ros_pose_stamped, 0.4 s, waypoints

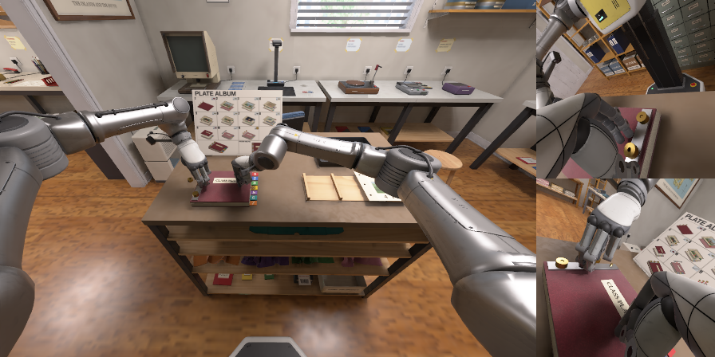R 636 112 41, 0 18 -98, 77 63 11, 0, tips 22 47 87, 20 42 131, 7 47 80, -11 44 72. L 638 263 55, 1 -2 -100, 70 71 -1, 34, tips 14 -26 134, 25 -76 135, 7 -76 135, -11 -43 71. Base. Head 0 42. Camera 139 2 516, 74 0 -67, 0 -100 0
right_pose: {position: {x: 0.6362, y: 0.1115, z: 0.0411}, orientation: {x: -0.422, y: -0.902, z: -0.081, w: 0.039}}
right_gripper: {position: 0.0000}
right_thumb: {thumb_x: 0.0224, thumb_y: 0.0470, thumb_z: 0.0869}
right_index: {index_x: 0.0203, index_y: 0.0419, index_z: 0.1305}
right_middle: {middle_x: 0.0068, middle_y: 0.0470, middle_z: 0.0804}
right_ring: {ring_x: -0.0107, ring_y: 0.0436, ring_z: 0.0716}
left_pose: {position: {x: 0.6379, y: 0.2633, z: 0.0548}, orientation: {x: 0.379, y: 0.925, z: -0.007, w: 0.009}}
left_gripper: {position: 0.0339}
left_thumb: {thumb_x: 0.0145, thumb_y: -0.0257, thumb_z: 0.1339}
left_index: {index_x: 0.0252, index_y: -0.0759, index_z: 0.1352}
left_middle: {middle_x: 0.0065, middle_y: -0.0757, middle_z: 0.1349}
left_ring: {ring_x: -0.0108, ring_y: -0.0433, ring_z: 0.0712}
base: {forward: 0.0000, left: 0.0000, turn_left: 0.000}
head: {pan: 0.001, tilt: 0.732}

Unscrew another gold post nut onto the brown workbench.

right_pose: {position: {x: 0.6372, y: 0.1100, z: 0.0343}, orientation: {x: -0.423, y: -0.902, z: -0.080, w: 0.038}}
right_thumb: {thumb_x: 0.0221, thumb_y: 0.0475, thumb_z: 0.0874}
right_index: {index_x: 0.0168, index_y: 0.0485, index_z: 0.1331}
right_middle: {middle_x: 0.0063, middle_y: 0.0468, middle_z: 0.0798}
right_ring: {ring_x: -0.0107, ring_y: 0.0435, ring_z: 0.0716}
left_pose: {position: {x: 0.6385, y: 0.2640, z: 0.0518}, orientation: {x: 0.749, y: 0.662, z: -0.002, w: 0.001}}
left_gripper: {position: 0.0217}
left_thumb: {thumb_x: 0.0150, thumb_y: -0.0318, thumb_z: 0.1339}
left_index: {index_x: 0.0253, index_y: -0.0686, index_z: 0.1353}
left_middle: {middle_x: 0.0065, middle_y: -0.0684, middle_z: 0.1349}
left_ring: {ring_x: -0.0108, ring_y: -0.0432, ring_z: 0.0711}
head: {pan: 0.003, tilt: 0.733}
